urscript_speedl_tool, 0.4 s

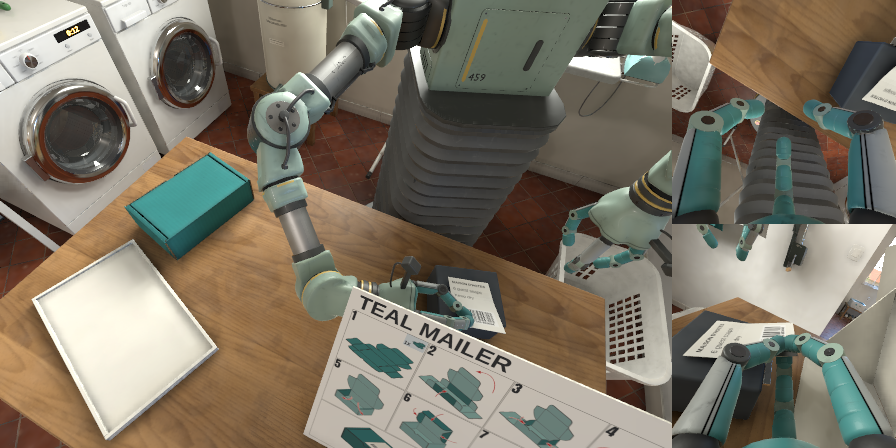R 236 533 198, 99 7 -16, -17 17 -97, 0, tips 0 -5 146, 5 3 146, -6 4 146. L 446 484 295, 0 100 0, -76 0 -65, 47, tips 0 32 147, 27 -16 146, -27 -16 146. Base. Camera 1466, 4 81 58, 100 -5 0

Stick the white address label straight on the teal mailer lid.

speedl(in_tool([0.122, -0.051, -0.025, 0.06, 0.12, -0.53]), a=5) # right
rq_move(196) # right
set_thumb([0.000, 0.000, 0.000]) # right
set_index([0.000, 0.000, 0.000]) # right
set_middle([0.000, 0.000, 0.000]) # right
speedl(in_tool([-0.001, 0.001, 0.000, 0.00, 0.00, 0.00]), a=5) # left
rq_move(171) # left
set_thumb([0.000, 0.000, 0.000]) # left
set_index([0.000, 0.000, 0.000]) # left
set_middle([0.000, 0.000, 0.000]) # left
set_base([0.000, 0.000, 0.000])
